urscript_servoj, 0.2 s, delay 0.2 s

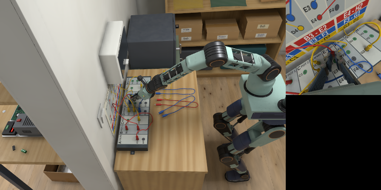R joints -24 53 -28 93 -12 1 46, 742 -22 849, 63 -23 -74, -35 -94 -1, 13. Torso joints 328. Base. Camera 506 942 2005, 12 -65 -75, -99 -7 -10
servoj([-0.4198, 0.9244, -0.4839, 1.6215, -0.2081, 0.0101, 0.8078])
rq_move(232)
set_torso([0.328])
set_base([0.000, 0.000, 0.0000])

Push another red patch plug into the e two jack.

servoj([-0.4793, 0.8997, -0.5251, 1.6992, -0.1910, -0.0262, 0.8202])
rq_move(255)
set_base([0.000, 0.000, 0.0001])
